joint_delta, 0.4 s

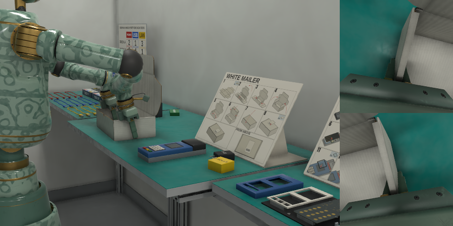R joints 85 29 -109 105 80 -82 114, 460 -109 19, 25 -1 -97, -6 -100 0, 9. L joints 63 38 -80 105 77 -95 93, 479 161 20, 25 -1 -97, -6 -100 -1, 9. Torso joints 321. Base. Camera -182 -1698 450, 44 88 -20, 89 -45 0

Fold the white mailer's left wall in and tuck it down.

R487495495488479509500540 L490490496483482516491540 T498 B500500500
